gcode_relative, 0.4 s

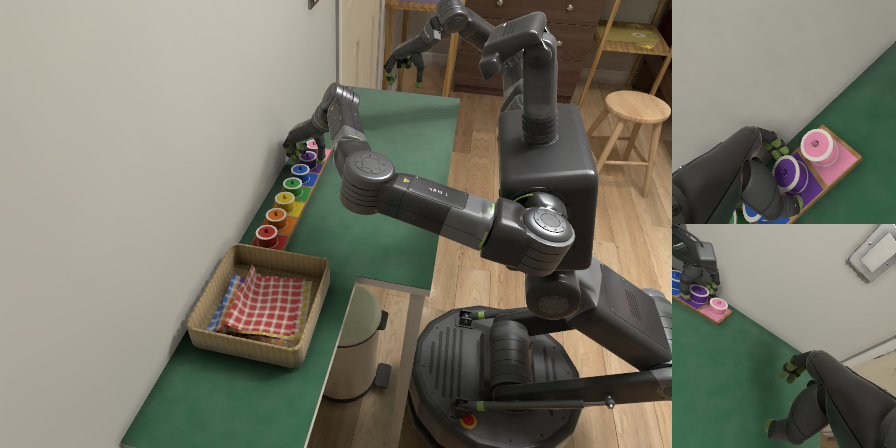R 400 -411 973, 1 0 -100, 99 -14 1, 59, tips 15 9 125, 24 84 125, 6 84 125, -10 40 66, -22 39 60. L 619 -136 858, 0 0 -100, -98 18 0, 58, tips 15 -10 125, 23 -83 125, 7 -83 125, -10 -41 62, -22 -40 56. Base. Camera 290 914 1598, 17 -73 -67, -97 -23 -1

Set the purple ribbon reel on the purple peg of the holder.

T2 G91 G1 X-0.4 Y0.7 Z4.1 A0.0 B0.0 C0.0 S57.9
T2 M100 (thumb) -0.1 -1.7 0.0
T2 M100 (middle) -1.0 -0.8 0.0
T2 M100 (ring) 0.1 -0.2 1.6
T2 M100 (little) 0.4 0.0 1.7
